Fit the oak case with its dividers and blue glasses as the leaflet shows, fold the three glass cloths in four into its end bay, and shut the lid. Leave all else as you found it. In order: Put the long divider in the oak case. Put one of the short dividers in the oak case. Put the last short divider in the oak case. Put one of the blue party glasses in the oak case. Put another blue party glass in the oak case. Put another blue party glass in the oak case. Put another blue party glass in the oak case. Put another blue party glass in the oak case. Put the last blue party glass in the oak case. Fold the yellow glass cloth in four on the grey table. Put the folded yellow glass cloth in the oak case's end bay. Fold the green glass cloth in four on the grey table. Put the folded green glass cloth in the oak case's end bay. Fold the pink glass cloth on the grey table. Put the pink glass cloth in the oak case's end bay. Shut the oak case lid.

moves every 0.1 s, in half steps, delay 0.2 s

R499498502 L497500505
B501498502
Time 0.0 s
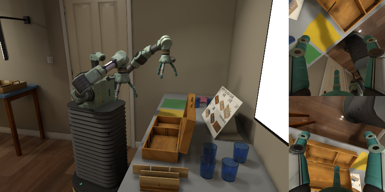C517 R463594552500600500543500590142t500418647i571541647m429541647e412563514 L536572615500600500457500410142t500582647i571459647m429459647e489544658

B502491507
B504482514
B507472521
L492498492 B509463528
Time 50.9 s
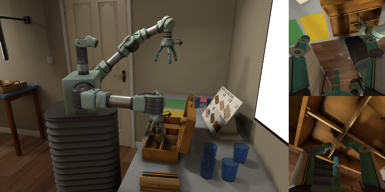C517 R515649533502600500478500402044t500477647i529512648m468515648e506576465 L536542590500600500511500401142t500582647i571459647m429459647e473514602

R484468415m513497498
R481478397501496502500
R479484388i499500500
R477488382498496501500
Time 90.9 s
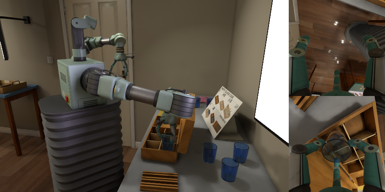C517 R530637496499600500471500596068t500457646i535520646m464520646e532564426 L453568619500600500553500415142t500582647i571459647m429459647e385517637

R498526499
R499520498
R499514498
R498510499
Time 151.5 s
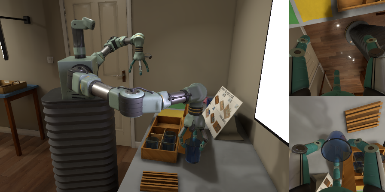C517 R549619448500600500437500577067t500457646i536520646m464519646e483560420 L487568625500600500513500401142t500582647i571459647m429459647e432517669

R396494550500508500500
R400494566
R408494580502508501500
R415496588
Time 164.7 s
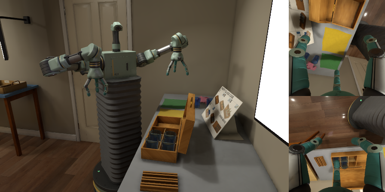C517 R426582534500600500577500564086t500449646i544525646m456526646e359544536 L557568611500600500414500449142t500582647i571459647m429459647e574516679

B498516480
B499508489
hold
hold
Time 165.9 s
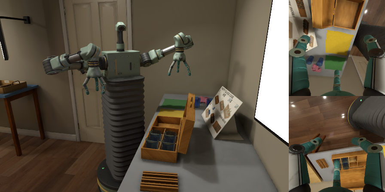C517 R423582540500600500581500558086t500449646i544525646m456526646e357545551 L560568608500600500410500456142t500582647i571459647m429459647e584517673

R499566502e502566499 L499566502e501564496
R499566502e502568499 L499566502e501564496
R499562502e502564499 L499562502e501562496
R499556502e504560499 L499556502e501558496
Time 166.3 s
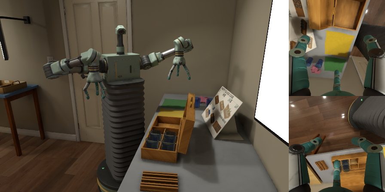C517 R423592540500600500581500558086t500449646i544525646m456526646e356554551 L560578607500600500410500456142t500582647i571459647m429459647e585526673

R499552502e504556499 L499552502e499556496
R499550502e504556499 L499550502e499554496
R499542502e506550498 L499540502e496550495
L499526502
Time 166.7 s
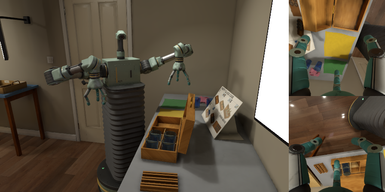C517 R423600540500600500581500558086t500449646i544525646m456526646e356561551 L560586607500600500410500456142t500582647i571459647m429459647e585533673

L499510502
hold
hold
hold
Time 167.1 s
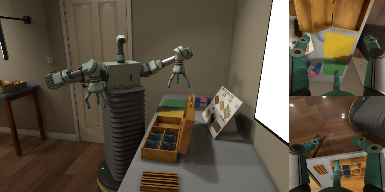C517 R423604540500600500581500558086t500449646i544525646m456526646e356567551 L560590607500600500410500456142t500582647i571459647m429459647e584539673

hold
L501502510t500497500i497502500m503502500
L505504524500498500500t500488500i490506500m510506500
L511508547500496500500t500488500i490506500m510506500
L520512569500494500500t500490500i490505500m510505500
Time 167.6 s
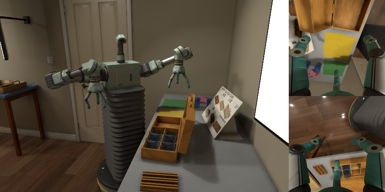C517 R423604540500600500581500558086t500449646i544525646m456526646e356567551 L560590608500600500410500456142t500580647i569460647m431460647e584539673

L526518590500494500500t500493500i490505500m509505500
L530522606500492500500t500494500i490506500m510506500
L532524614500492500500t500495500i491506500m509506500
L533524617500492500500t500494500i497502500m503502500
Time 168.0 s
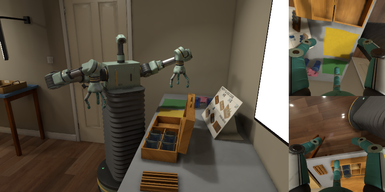C517 R423604540500600500581500558086t500449646i544525646m456526646e356567551 L563593618500600500411500454114t500566647i556467647m444467647e586543682

L533524617500492500500t500493500i496502500m504502500
L535526617502490499500i500500499m500500499
L540530613502488499500i489506499m511506499
L545534608502488499500t500501500i499501500m502501500
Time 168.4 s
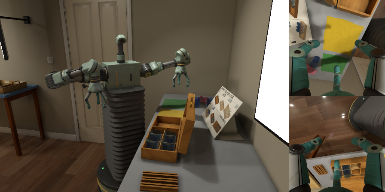C517 R423604540500600500581500558086t500449646i544525646m456526646e356567551 L569597636500600499414499450099t500559647i549471647m450471647e586555700

Re504500501 L552538602502486499500t500498500i495503500m505503500e472604577
L559542598502484499500i503498500m497498500e463582581
L565544598502482499500e452556588
L571544603502480499500i503498500e444536595
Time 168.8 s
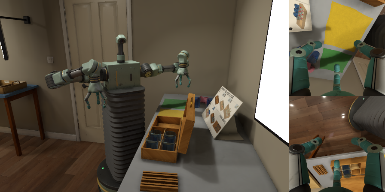C517 R423604540500600500581500558086t500449646i544525646m456526646e357567551 L577603654500600499417499444090t500556647i545474646m455474646e582577716

L568542601501480498500e442514587
L567542597501482498500e442504581
L566542596501482498500e443494572
R498500501 L568544593501482498500e444486568
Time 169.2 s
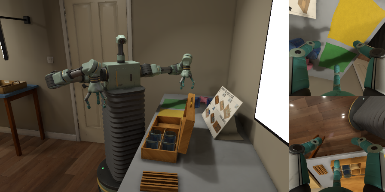C517 R423604540500600500581500558086t500449646i544525646m456526646e357567551 L588611669499600499424499435093t500555647i547473646m453473646e573582731

L568544593501482498500e450482558
L567544589501482498500e457482547
L563544582500482500500e469496532
L562542572499484498500e479506521
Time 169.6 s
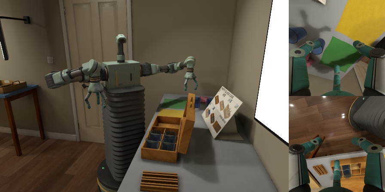C517 R423604540500600500581500558086t500449646i544525646m456526646e357567551 L598617682500600500430500429094t500555647i547472646m453473646e566580739

L558542558500484500500e491514507
L557542548501486498500
L555542539501486498500
L552542535501486498500
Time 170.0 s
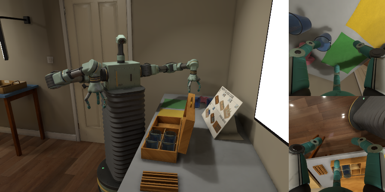C517 R423604540500600500581500558086t500449646i544525646m456526646e357567550 L608624693500600500437499423094t500555647i547472646m453473646e562580744

L547538533500486500500
L541532528500488500500
L531524522
L523516514499494498500
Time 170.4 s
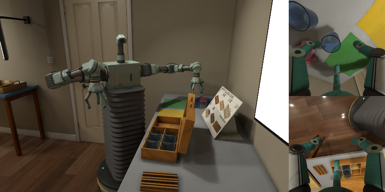C517 R423604540500600500581500558086t500449646i544525646m456526646e357567550 L618632699499600500443500418094t500555647i547472646m453473646e563582742

L511508509
hold
hold
hold
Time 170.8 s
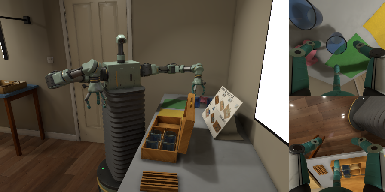C517 R423604540500600500581500558086t500449646i544525646m456526646e357567551 L621634700500600500445500416094t500555647i547472646m453473646e564583742

hold
L498500501
L498506501
L498514501e499514498
L498522501
L498530501
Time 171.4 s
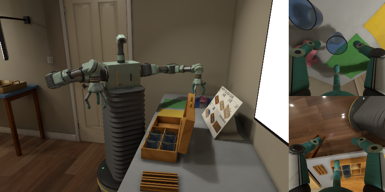C517 R423604540500600500581500558086t500449646i544525646m456526646e357567551 L621635700500600500445500416094t500555647i547472646m453473646e564583742

L498536501
L498540501
L497542503
L497538503
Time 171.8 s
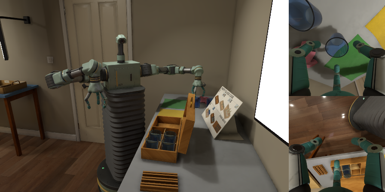C517 R423604540500600500581500558086t500449646i544525646m456526646e357567551 L621640700500600500446500416094t500555647i547472646m453473646e564586741

L499534502e499522496
L498524501e501516496
L498516501
hold
